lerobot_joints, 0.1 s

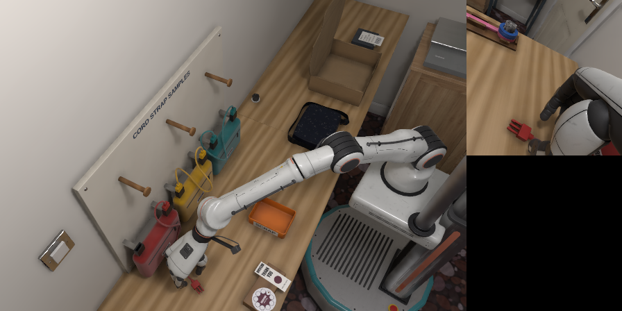R joints -55 63 49 -147 -41 154, 494 730 58, 0 0 -100, 24 97 0, 21, tips 21 37 176, 21 97 178, 9 61 105, -14 57 93, -30 55 85. Torso joints 541. Camera 114 1022 1368, 34 -48 -81, -82 -57 0
{"j1.pos": -54.6, "j2.pos": 63.0, "j3.pos": 48.9, "j4.pos": -146.7, "j5.pos": -40.9, "j6.pos": 154.0, "grip.pos": 15, "thumb_x.pos": 21.4, "thumb_y.pos": 36.7, "thumb_z.pos": 176.3, "index_x.pos": 21.5, "index_y.pos": 96.5, "index_z.pos": 178.0, "middle_x.pos": 8.9, "middle_y.pos": 61.3, "middle_z.pos": 105.4, "ring_x.pos": -13.9, "ring_y.pos": 57.3, "ring_z.pos": 93.4, "little_x.pos": -30.0, "little_y.pos": 55.4, "little_z.pos": 84.7, "t1.pos": 541.4}

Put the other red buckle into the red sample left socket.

{"j1.pos": -55.8, "j2.pos": 62.7, "j3.pos": 52.5, "j4.pos": -148.0, "j5.pos": -36.4, "j6.pos": 153.4, "grip.pos": 15, "thumb_x.pos": 21.4, "thumb_y.pos": 36.8, "thumb_z.pos": 176.3, "index_x.pos": 21.2, "index_y.pos": 96.8, "index_z.pos": 177.6, "middle_x.pos": 8.8, "middle_y.pos": 61.5, "middle_z.pos": 105.7, "ring_x.pos": -14.1, "ring_y.pos": 57.5, "ring_z.pos": 93.0, "little_x.pos": -29.5, "little_y.pos": 55.4, "little_z.pos": 84.7, "t1.pos": 541.4}
